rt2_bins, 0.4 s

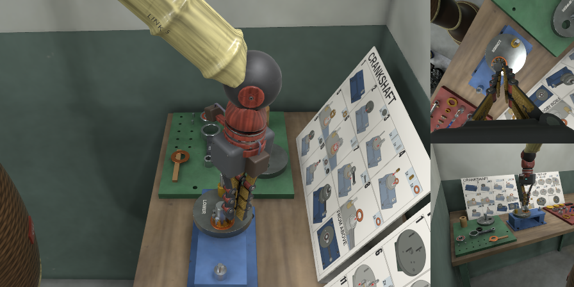R 591 -198 135, -9 8 -99, 94 34 -5, 5. Camera 418 -713 743, 21 74 -64, 95 -31 -4

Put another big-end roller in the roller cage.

0 128 129 125 128 128 128 255
